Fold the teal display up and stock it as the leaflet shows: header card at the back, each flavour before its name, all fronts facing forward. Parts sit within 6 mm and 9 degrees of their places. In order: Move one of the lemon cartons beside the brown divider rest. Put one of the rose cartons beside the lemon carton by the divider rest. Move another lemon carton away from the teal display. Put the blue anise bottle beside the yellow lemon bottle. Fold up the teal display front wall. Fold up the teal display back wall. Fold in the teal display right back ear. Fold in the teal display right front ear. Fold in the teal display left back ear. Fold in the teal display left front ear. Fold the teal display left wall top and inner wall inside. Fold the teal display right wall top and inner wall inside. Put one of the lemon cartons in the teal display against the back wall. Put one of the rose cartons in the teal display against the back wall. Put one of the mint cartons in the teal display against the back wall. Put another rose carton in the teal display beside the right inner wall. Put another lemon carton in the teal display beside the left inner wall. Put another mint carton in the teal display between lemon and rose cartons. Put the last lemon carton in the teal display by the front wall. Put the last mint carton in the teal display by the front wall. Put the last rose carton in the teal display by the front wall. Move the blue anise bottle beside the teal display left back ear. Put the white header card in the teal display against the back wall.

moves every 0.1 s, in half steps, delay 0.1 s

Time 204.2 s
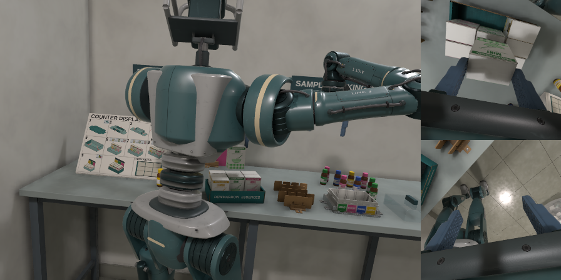C512 R594534474500600500582500443090e615499405 L531564533500600500401500485066e464506568

L518506439499502502500
L516508445
L510524464
L503540487
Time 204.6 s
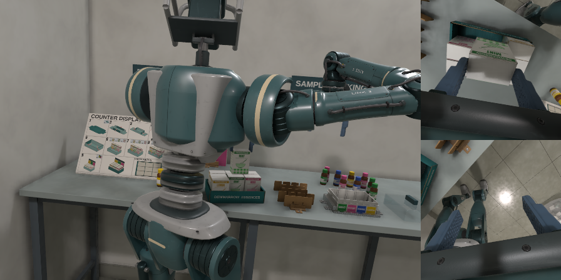C512 R594534474500600500582500443090e615499405 L534565522499600500401499486066e473507566

L497552503
L495554506500500500500
L495556506
L496558505e499522502
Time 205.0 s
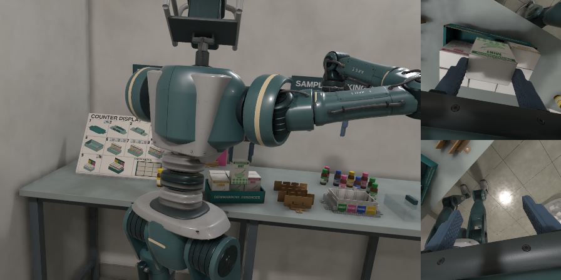C512 R594534474500600500582500443090e615499405 L534577521499600500401499486066e475512566

L496560502
L498558499
L500550497
L501536498
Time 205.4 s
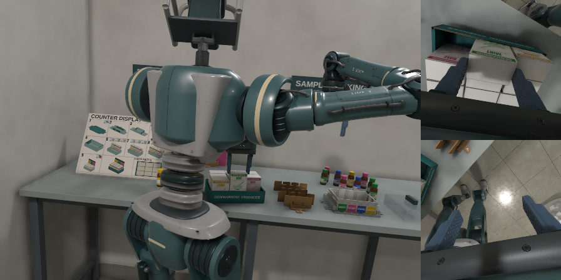C512 R594534474500600500582500443090e615499405 L534589522499600500401499486066e475518566

L500518500
L500506500500500500512
hold
L500498500
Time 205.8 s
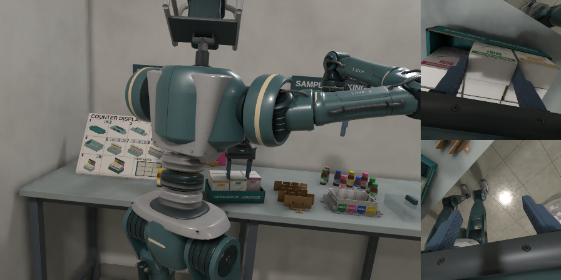C512 R594534474500600500582500443090e615499405 L534593522499600500401499486071e475521566

hold
hold
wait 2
L498468506500496500500
L494438516500488500519
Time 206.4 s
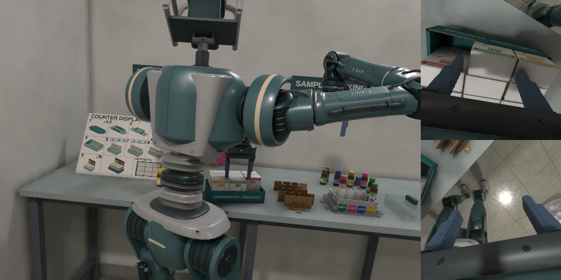C512 R594534474500600500582500443090e615499405 L534593522499600500401499486078e475521566

L485444545500466500500
L473474574502446501500
L467492590502436501500
L467500590500434500500e430492511
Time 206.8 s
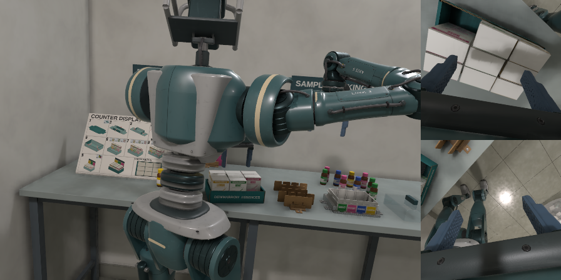C512 R594534474500600500582500443090e615499405 L531583530499600500407499464097e467516568

L467502590500434500500
L467502590502434501500
L467500590502434501500
L466500589502434501500
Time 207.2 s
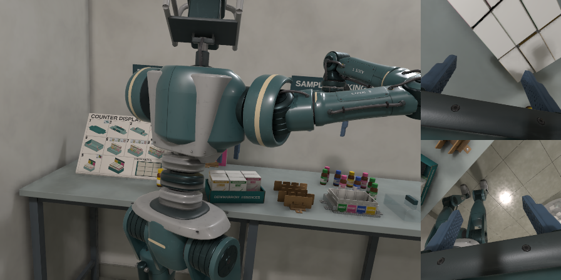C512 R594534474500600500582500443090e615499405 L524583550500600500434500425097e453515571

L464500588500436500500
L463498587500436500500
L458494585502434501500e457492495
L455490583502434501500e460486495
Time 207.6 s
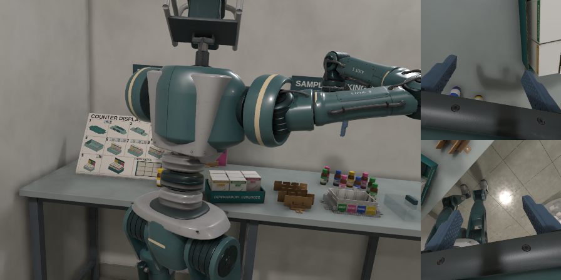C512 R594534474500600500582500443090e615499405 L517583566500600500470500405097e442516570

L454484579502436501500e463492494
L452482577500436500500e466498494
L448480576500434500500e462492492
L443480572500434500500
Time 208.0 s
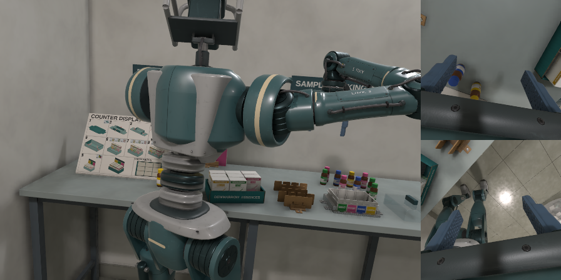C512 R594534474500600500582500443090e615499405 L506579585500600500524500403097e433514569

L441478568502436501500
L439478569502436501500
L434480567500434500500
L433482563500434500500
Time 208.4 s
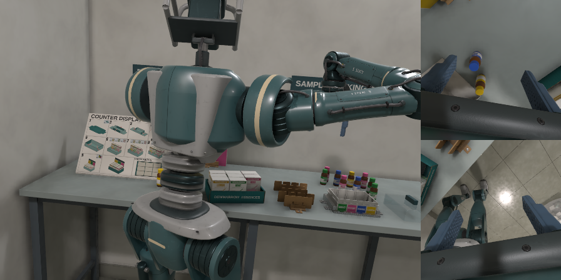C512 R594534474500600500582500443090e615499405 L494575600500600500566500425097e426513567

L430484561499434502500
L426488558500436503500e475494489
L423492556502436501500e478494492
L421496556502436501500e481494492
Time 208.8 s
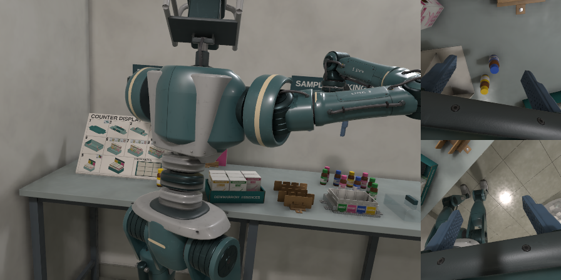C512 R594534474500600500582500443090e615499405 L479571613500600500594500465097e421512566

L421504556500434500500
L422514557500434500500
L422528554500436500500
L425540554502436501500
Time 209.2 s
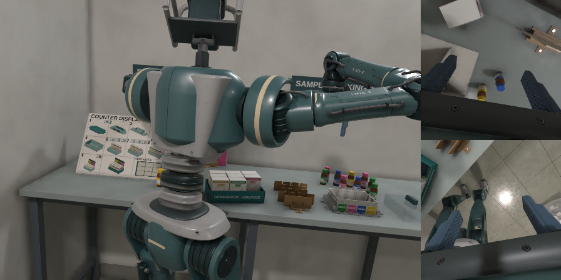C512 R594534474500600500582500443090e615500405 L462572625500600500599500512097e418513564

L430550551502442501500
L441552541502452501500
L464536524502472501500
L488514508500490500500
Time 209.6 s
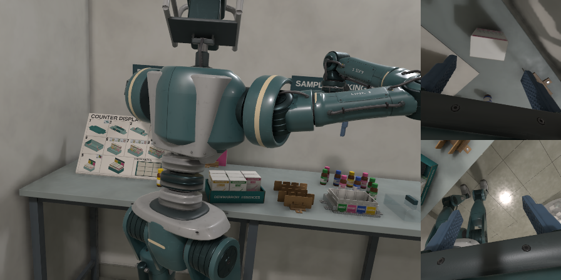C512 R594534474500600500582500443090e615499405 L449580634500600500587500549097e421517565

hold
hold
Re500490497 L500522497502502501494e503498500
L500544494502502501490
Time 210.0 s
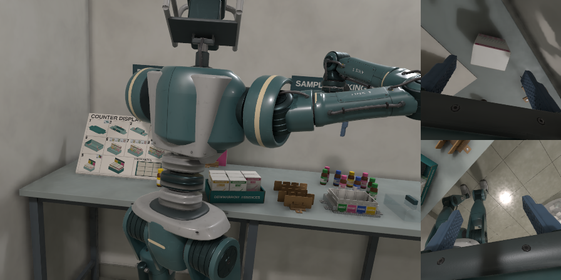C512 R594534474500600500582500443090e615499405 L446583636500600500583500556097e421518566

L501554496
L500550497500500500477
L501530498
hold
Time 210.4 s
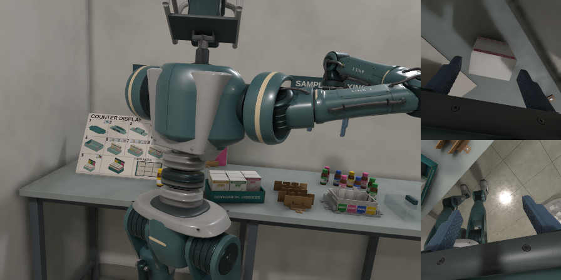C512 R594534474500600500582500443090e615498405 L446593635500600500583500555079e423521566

L502500501
hold
L500500500
hold
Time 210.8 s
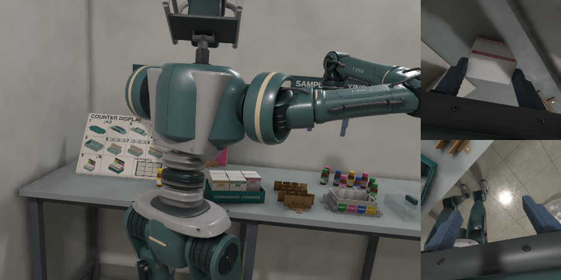C512 R594534474500600500582500443090e615498405 L447595635500600500583500555066e423522566

L500494500
L500464500
L502426501
L502392501
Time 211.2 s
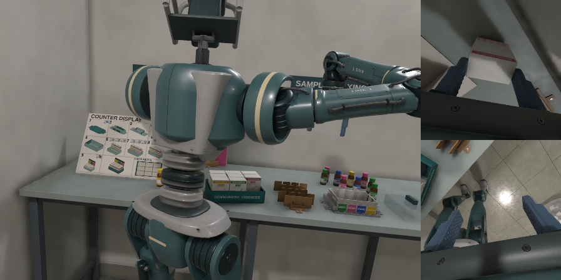C512 R594534475500600500582500443090e615498405 L447590635500600500583500555066e422520566

L505378497
L527384481500504500500e485452495
L552404463500506500500e485458493
L581446446499510502500e491476492
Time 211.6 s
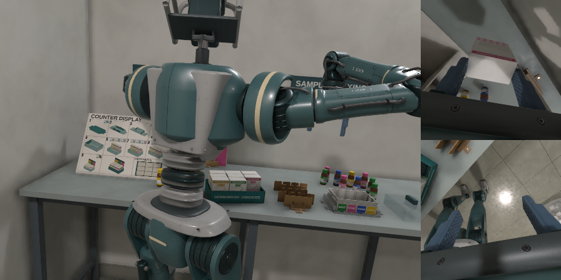C512 R594534475500600500582500443090e615498405 L449569634500600501584500555066e418512565

L598484431499510502500e500492500
L611500426498512499500e509498505
L609504425498512499500e518496507
L609506422498512499500e528496511
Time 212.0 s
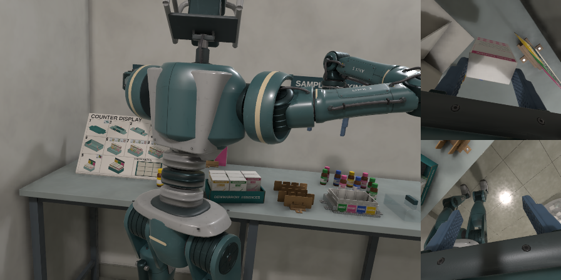C512 R594534475500600500582500443090e615498405 L471562619499600501588500547066e418508564

L607504421498512499500e538494514
L603504417498512499500
L601504413498512499500
L596504409498512499500
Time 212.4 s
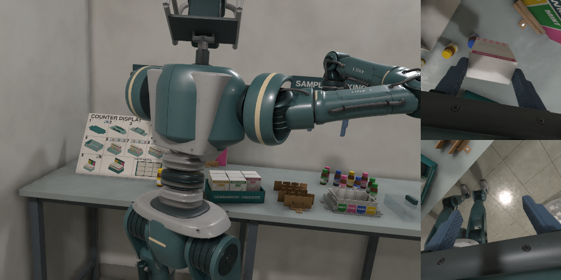C512 R594534474500600499582500443090e615499405 L493563602499600501592500540066e425507567

L592504405498512499500
L587504401499510502500e556492511
L583502397500510500500e563488509
L580502395498512499500
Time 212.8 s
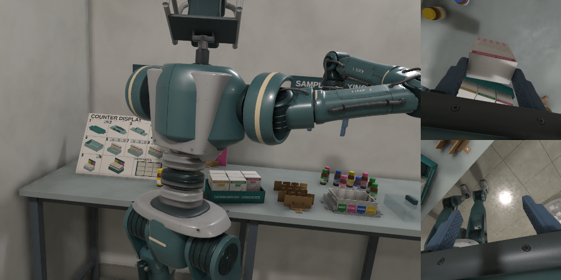C512 R594534475500600500582500443090e615498405 L512564581499600501595501532066e436507569

L574504392498512499500
L571502390498510499500
L569502388500510500500
L568502387499510502500e593492490
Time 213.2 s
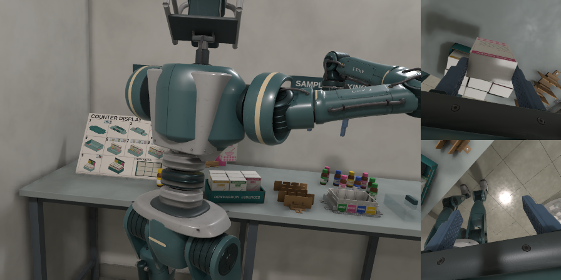C512 R594534474500600499582500443090e615498405 L527564558500600501597500524066e451506570

L566502386499510502500e592490484
L567502388498510499500e596496477
L565506390498510499500e597500470
L554516409498508499500
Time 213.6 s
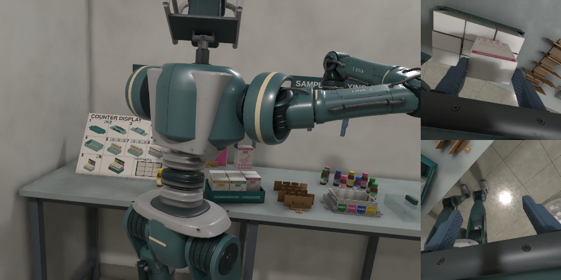C512 R594534474500600500582500443090e615498405 L541565534499600501599500517066e471504567

L539526433500506500500
L519518466
L506506490
hold
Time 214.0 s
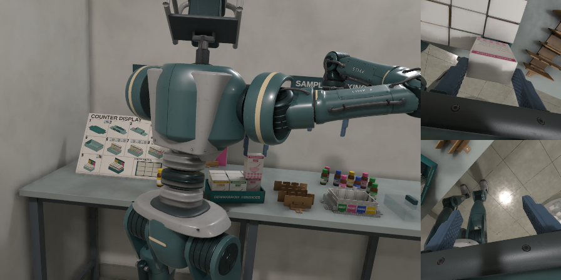C512 R594534474500600500582500443090e615498405 L548569522499600501599501514066e485506561

hold
hold
L500500500
L507502498
L521506494501500498500
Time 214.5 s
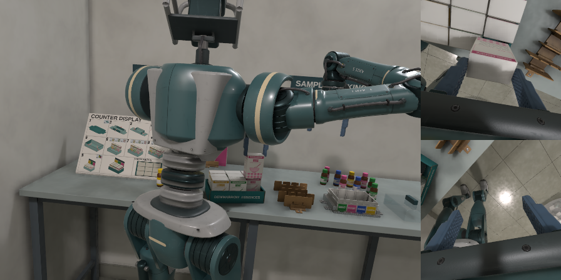C512 R594534474500600500582500443090e615498405 L548569523499600501599500514066e484506561

L521518494
L507538501
L496554507
L493560508
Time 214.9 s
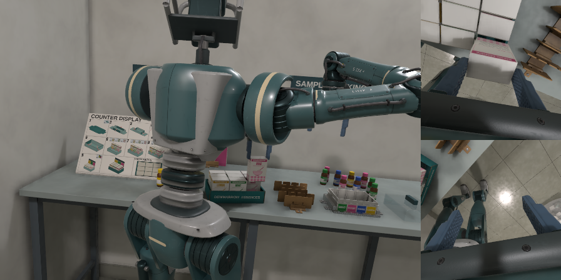C512 R594534474500600500582500443090e615498405 L551573522500600501599500513066e487509560

L497562503
L500562497e505530497
L501556496e511520493
L500546497e507520495
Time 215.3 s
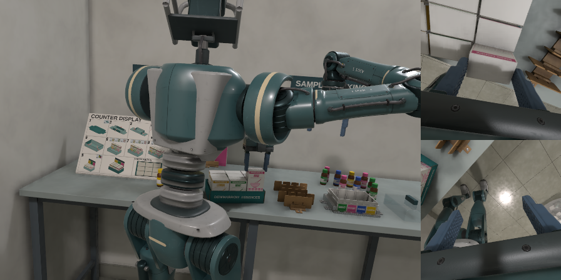C512 R594534474500600500582500443090e615498405 L551586523500600501599500513066e488516560

L501530498
hold
L500504500500500500512
L500498500
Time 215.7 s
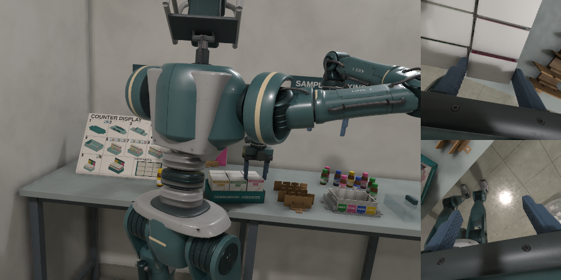C512 R594534475500600500582500443090e615498405 L551593522500600501599500513066e489519559

hold
hold
hold
hold
hold
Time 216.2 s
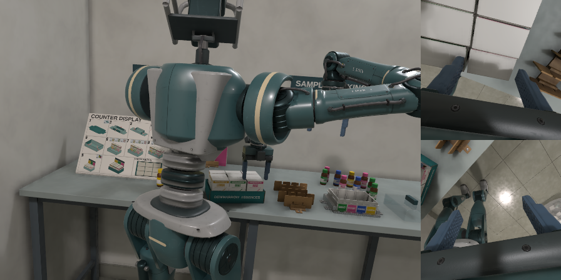C512 R594534474500600500582500443090e615498405 L551593522500600501599500513078e488519559

L496468505
L487440512500502500475
L461446540500504500500
L433476569500506500500
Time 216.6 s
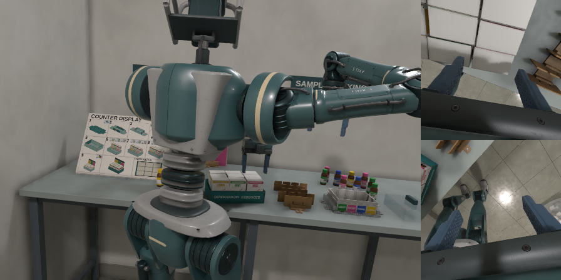C512 R594534474500600500582500443090e615498405 L549585524500600501599500512072e487515561

L416496586500508500500e394486541
L413504589500508500500e390488533
L415506587500508500500e390494524
L415508587499508502500e389498516
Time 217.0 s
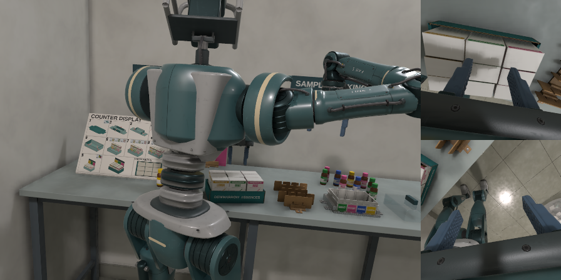C512 R593534474500600500582500443090e615499405 L532584542501600501600499507053e466512569

L413506589499508502500e394500507
L413508589500508500500e398502499
L416506589500508500500e402498492
L415508587500508500500e414500487
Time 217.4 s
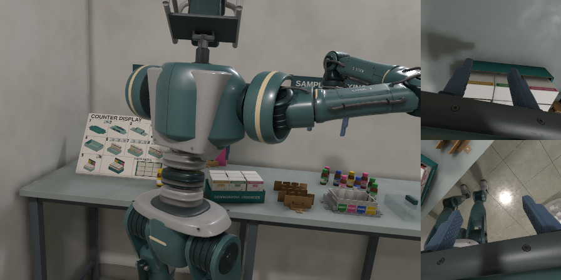C512 R594534475500600500582500443090e615498405 L516585559500600500600500502053e443512571

L415508587500508500500e415504482
L415504590500508500500e428502480
L413506589502508501500e436502479
L417506587502508501500e446504480
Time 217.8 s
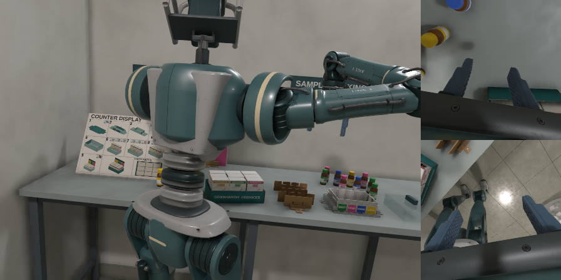C512 R593534474500600500582500443090e615498405 L496587580500600499600499495053e425512567

L426506577500506500500e459504483
L440506561500506500500e468502485
L464502535
L488500514
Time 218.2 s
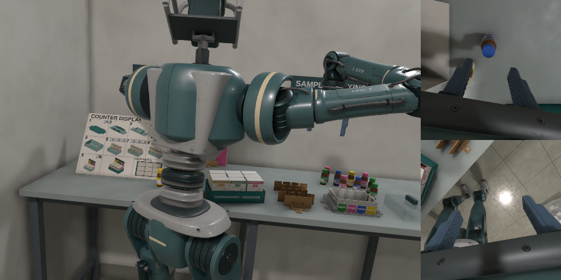C512 R594534475500600500582500443090e615498405 L481588594501600499600499491053e416513563

hold
hold
L502526501502500501494
L502552504502500501490
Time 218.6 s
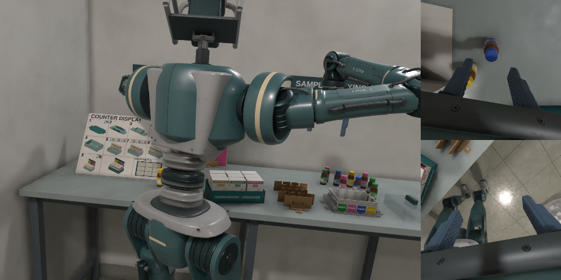C512 R594534474500600500582500443090e615498405 L481588595500600500600500490053e415513563

L502562504
L500554503500498500476
L500534500
L501514498
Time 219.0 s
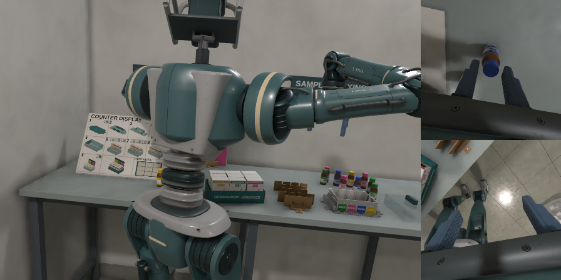C512 R594534474500600500582500443090e615498405 L481600596499600500600501491030e418517564

hold
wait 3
L497500500
hold
hold
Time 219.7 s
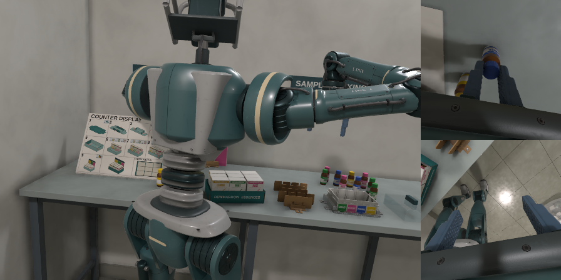C512 R594534474500600500582500443090e615498405 L481600596500600500600500491022e418518564

hold
L506478490
L516460472
L534466439
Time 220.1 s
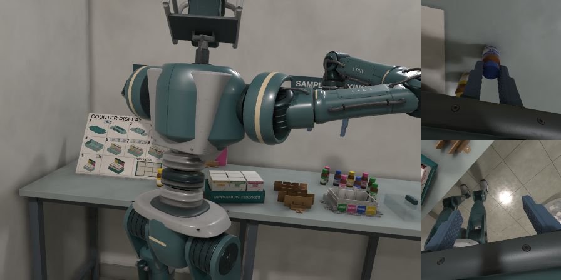C512 R594534475500600500582500443090e615498405 L481599595500600500600500491022e418517564

L548486407e510488506
L558494389
L562494385
L562496385
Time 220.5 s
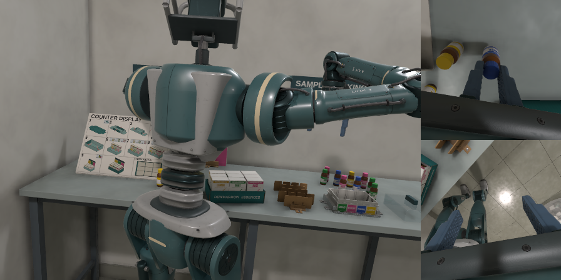C512 R594534474500600499582500443090e615498405 L490594578500600501600500491022e420515565

L557500391
L543514416
L527530447e545512509
L512530476
